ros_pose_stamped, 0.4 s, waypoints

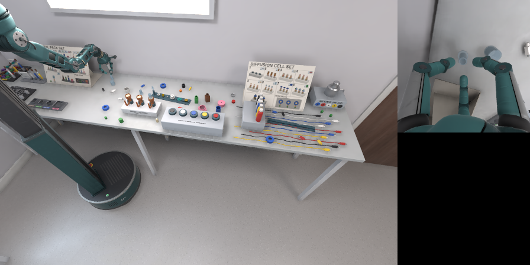R 489 361 75, -1 0 -100, -86 -52 1, 40, tips 0 -28 152, 25 14 153, -25 14 153. Base. Camera 164 -1189 986, 39 48 -79, 75 -66 -3
pose: {position: {x: 0.4887, y: 0.3613, z: 0.0752}, orientation: {x: 0.870, y: -0.492, z: -0.003, w: 0.004}}
gripper: {position: 0.0401}
thumb: {thumb_x: 0.0000, thumb_y: -0.0282, thumb_z: 0.1523}
index: {index_x: 0.0246, index_y: 0.0142, index_z: 0.1527}
middle: {middle_x: -0.0246, middle_y: 0.0142, middle_z: 0.1525}
base: {forward: 0.0000, left: 0.0000, turn_left: 0.000}

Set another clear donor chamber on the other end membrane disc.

pose: {position: {x: 0.4884, y: 0.3635, z: 0.0355}, orientation: {x: 0.870, y: -0.493, z: 0.001, w: 0.000}}
gripper: {position: 0.0398}
thumb: {thumb_x: 0.0000, thumb_y: -0.0274, thumb_z: 0.1523}
index: {index_x: 0.0245, index_y: 0.0140, index_z: 0.1520}
middle: {middle_x: -0.0248, middle_y: 0.0142, middle_z: 0.1525}
